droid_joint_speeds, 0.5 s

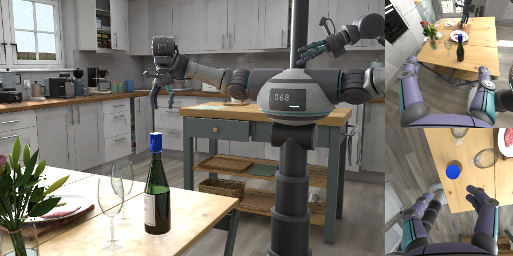R joints 138 70 59 101 106 92 -51, 328 -315 382, 17 5 -98, -19 -98 -8, 51, tips 0 -32 97, 8 30 97, -8 30 97. L joints 131 66 87 125 130 43 -110, 279 73 516, 34 -84 -43, -94 -26 -23, 83, tips 0 50 96, 8 -49 97, -8 -49 97. Torso joints 399. Camera 1254 276 495, -87 -46 -16, -47 88 0

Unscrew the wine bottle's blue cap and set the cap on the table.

[-0.38, -0.29, -0.10, -0.36, 0.03, -0.09, 0.56, 0.40, 0.000, 0.010, -0.001, 0.000, -0.004, -0.001, 0.000, -0.004, -0.001, 0.00, 0.00, 0.00, 0.00, 0.00, 0.00, 0.00, 0.00, 0.000, 0.000, 0.000, 0.000, 0.000, 0.000, 0.000, 0.000, 0.000, 0.000]
